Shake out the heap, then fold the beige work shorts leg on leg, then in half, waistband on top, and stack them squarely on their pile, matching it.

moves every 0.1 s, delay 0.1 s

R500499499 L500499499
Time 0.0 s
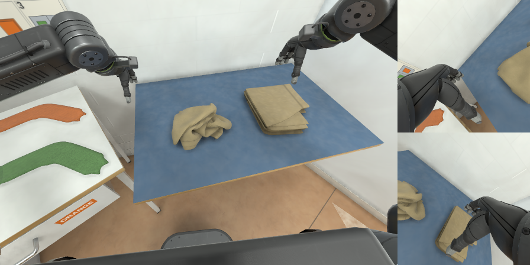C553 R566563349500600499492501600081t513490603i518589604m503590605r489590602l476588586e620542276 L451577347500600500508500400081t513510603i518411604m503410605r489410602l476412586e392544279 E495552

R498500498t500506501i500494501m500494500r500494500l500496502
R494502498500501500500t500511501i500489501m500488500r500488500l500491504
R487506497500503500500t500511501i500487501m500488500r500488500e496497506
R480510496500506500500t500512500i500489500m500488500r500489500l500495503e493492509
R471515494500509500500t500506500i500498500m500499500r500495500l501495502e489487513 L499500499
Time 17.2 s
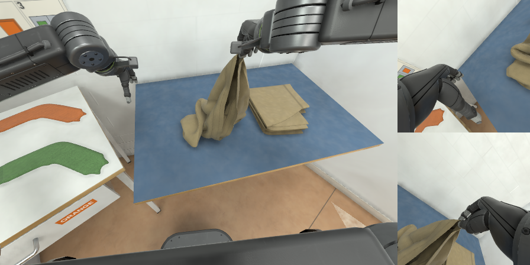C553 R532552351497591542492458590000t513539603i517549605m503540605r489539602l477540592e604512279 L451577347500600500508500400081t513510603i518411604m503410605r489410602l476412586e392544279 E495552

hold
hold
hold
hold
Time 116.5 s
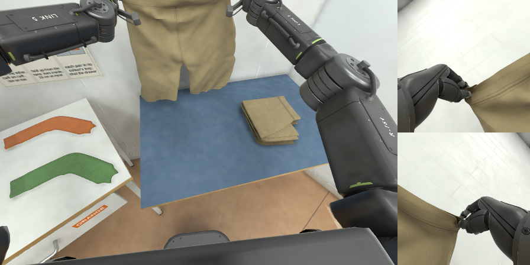C553 R530531427473541587488409539000t513541603i518550606m503541606r489539602l477540592e572550311 L444531407496540591502591460000t513467605i518455606m504458605r489462602l477460592e411530290 E495552

R502503494499500500500 L500503495499500500500
R502507492498499499500 L501507492498500500500
R503511489498499499500 L502511489497501500500
R504516486496499498500 L503517486495501500500
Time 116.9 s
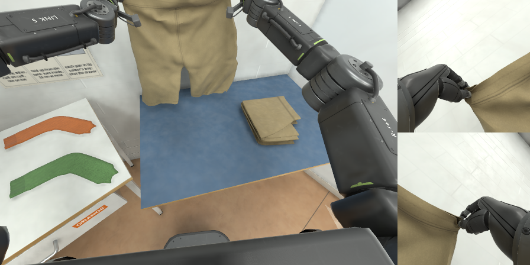C553 R530532426473542587488409540000t513541603i518550606m503541606r489539602l477540592e574550311 L444532406496541591502591459000t513467605i518455606m504458605r489462602l477460592e410530290 E495552

R505521483495499498500 L503521483494501500500e492499494
R505526479493498498500 L504526479493502500500e491498493
R506530476492497498500e528498489 L505529476492502500500e489499491
R507533473492497497500 L506532473491502501500
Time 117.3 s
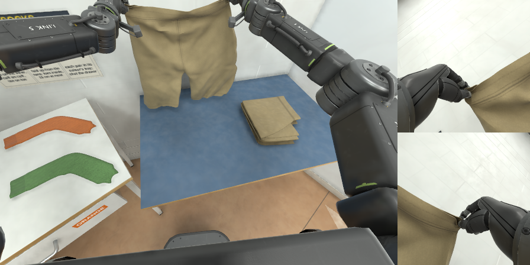C553 R531539421473547584485412545000t513541603i518550606m503541606r489539602l477540592e582551308 L445540401497547588502588453000t513467605i518455606m504458605r489462602l477460592e406530287 E495552

R508534471491497497500 L506533471490502501500
R508534470491497496500 L506533470490502500500
R508534469491497496500 L506533469491502500500
R508533468491497496500 L506532468491502500500e489502491
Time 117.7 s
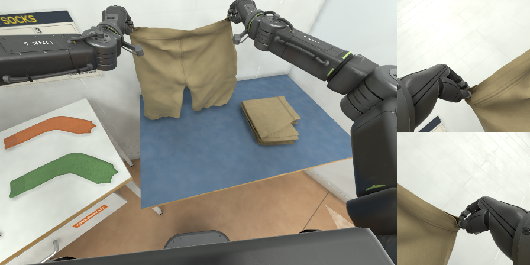C553 R534552412473556578481417553000t513541603i518550606m503541606r489539602l477540592e593551303 L448552391499557582500582443000t513467605i518455606m504458605r489462602l477460592e401531284 E495552

R508533468491497496500 L507533468491502500500e491500492
R508532468491497496500 L508532467490502500500
R508532467492497497500 L508532467490502501500
R508532467492497497500 L508531467490502501500
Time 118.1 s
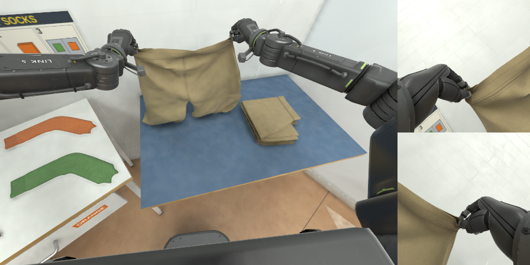C553 R536564401473565571475424560000t513541603i518550606m503541606r489539602l477540592e602552297 L450564381501565576499576435000t513467605i518455606m504458605r489462602l477460592e397532280 E495552

R508532466491497497500 L507531467491502501500
R508531466491497496500e516495484 L507531466491502500500e493504494
R508531466491497496500 L508531466491503500500e494505495
R509531467491497496500 L508531467491502500500e493512496
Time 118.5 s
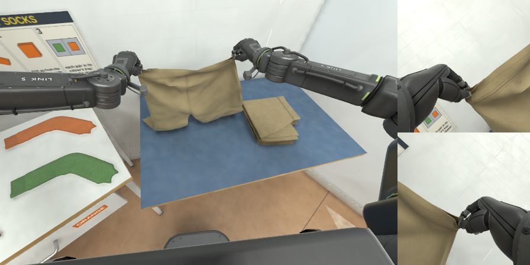C553 R539576389474573563471431566000t513541603i518550606m503541606r489539602l477540592e609552291 L453576369502573568496568427000t513467605i518455606m504458605r489462602l477460592e394534278 E495552

R509531467491497496500 L508531467490502500500e492516496
R508532467491497496500 L507531467490502500500e493515496
R508532467492497496500 L507531467491502500500e496511498
R508532467492497497500 L507532467491502501500
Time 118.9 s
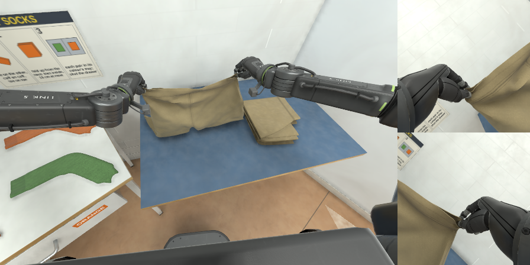C553 R542587378475580555465440572000t513541603i518550606m503541606r489539602l477540592e614552285 L455587357504580560495560420000t513467605i518455606m504458605r489462602l477460592e391538276 E495552

R508532468492497497500 L508532468491502501500
R507533468492497496500 L508533468491502501500e496518500
R507533469492497496500 L507533468492502501500e495521499
R507533469493498496500 L507533468492502501500
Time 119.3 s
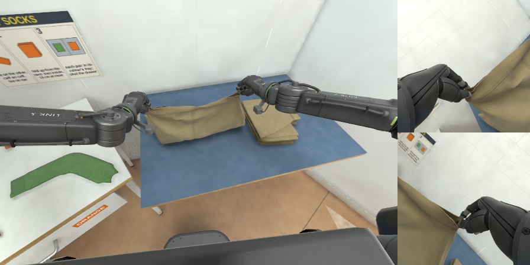C553 R544599367477585546461448576000t513541603i518550606m503541606r489539602l477540592e618554280 L458599346504586551492551414000t513467605i518455606m504458605r489462602l477460592e390543276 E495552

R507534469493498496500 L507534468492502501500
R507533468493497496500 L507533469492502501500
R507534468493497496500 L507534469492502501500
R507533469493497496500 L507534469492501501500e500524501
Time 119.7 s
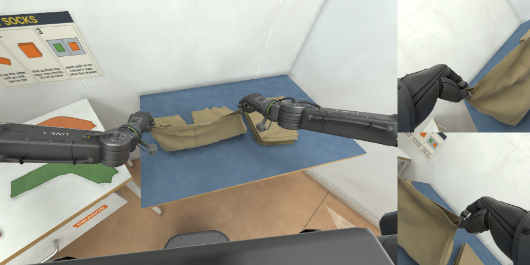C553 R547611356480590538456457579000t513541603i518550606m503541606r489539602l477540592e621556275 L461611335504590543490543410000t513467605i518455606m504458605r489462602l477460592e390550277 E495552

R507534469493498496500 L507533469493501501500
R507534469493498496500 L507533469493501501500
R507533469493498496500 L507533469492502501500
R507533469493498496500 L508534468492502500500e502527498
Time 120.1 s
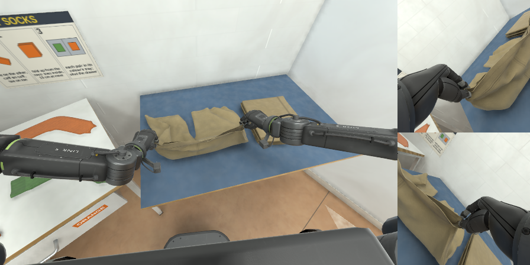C553 R550623345483594530452465581000t513541603i518550606m503541606r489539602l477540592e623559271 L463623324503594535488535407000t513467605i518455606m504458605r489462602l477460592e390558277 E495552

R507534469493498496500 L507534468492502500500e503526498
R507534468493497496500 L507533468492501501500e504529497
R507533468494497496500 L507533469492501501500e504530495
R507533468494498496500 L508533468493501501500e504533492
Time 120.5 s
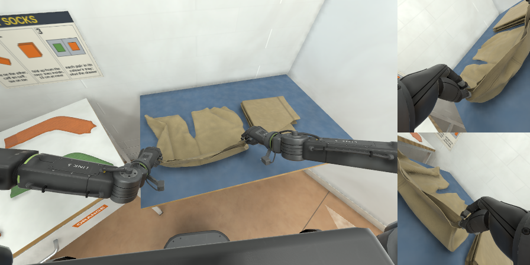C552 R552635334487597522449474582000t513541603i518550606m503541606r489539602l477540592e624562269 L466635313503597526486526404000t513467605i518455606m504458605r489462602l477460592e391568277 E495552

R507533468494499497500 L508533468494501501500e504535489
R507532468495500497500 L507532468494501501500e504534487
R507530470495500497500 L506531469494500500500e504533484
R506527472496500497500 L506527472495500500500e504528486
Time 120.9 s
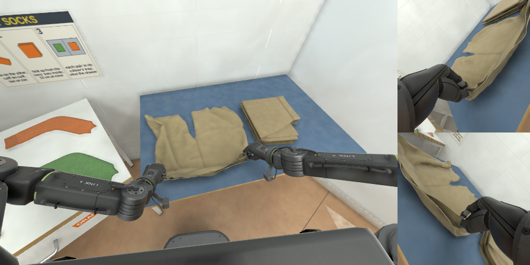C552 R555647323490598515446482582000t513541603i518550606m503541606r489539602l477540592e625565266 L468647302502598518484518403000t513467605i518455606m504458605r489462602l477460592e393580274 E495552

R505524476496500498500 L505524476496500500500e504525486
R504520480497500498500 L504519480497500501500e504521487
R503515484497500498500 L504515484497500501500e503517489
R502510488 L503511488e503511494
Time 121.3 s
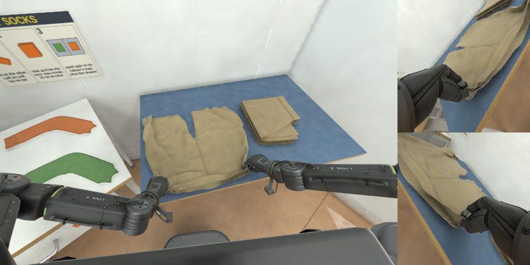C552 R557655315493599511446487583000t513541602i518550606m503541606r489539602l477540592e625568265 L470655294502599513484513402000t513467605i518455606m504458605r489462602l477460592e394589269 E495552

R501507492 L502507492
R501504495 L500503495
L500501497499500500500
hold
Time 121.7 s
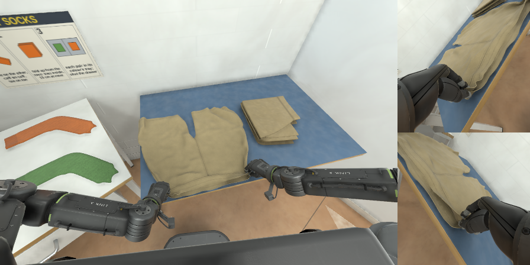C552 R558659311494599509446489583000t513541602i518550606m503541606r489539602l477540592e625569265 L471659291501599511484511402000t513467605i518455606m504458605r489462602l477460592e395592267 E495552

hold
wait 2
L499500499
R499500500 L499501500
R498500501
